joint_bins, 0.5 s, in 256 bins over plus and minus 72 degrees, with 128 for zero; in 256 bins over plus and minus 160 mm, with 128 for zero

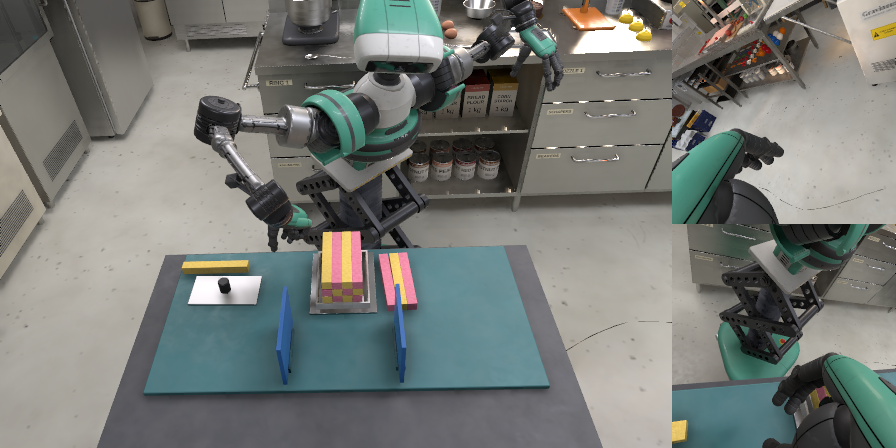R joints 53 121 -42 100 136 -110 -107, 252 -509 123, -18 -19 -97, -25 96 -14, 31, tips 15 24 124, 24 70 125, 6 70 125, -10 40 66, -21 40 59. L joints 132 94 -63 133 -76 103 -139, 337 312 250, 0 0 -100, -100 0 0, 96, tips 15 12 123, 21 -106 124, 4 -106 125, -13 -107 122, -28 -104 102. Torso joints 161. Base. Camera 1005 -956 933, -58 47 -66, 66 75 -5

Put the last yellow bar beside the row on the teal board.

127 148 106 138 104 134 74 80 128 128 128 128 128 128 128 128 128 128 128 128 128 128 128 128 128 128 128 128 128 128 255 128 128 128 128 128 128 128 128 128 128 128 128 128 128 128 128 128 128 128
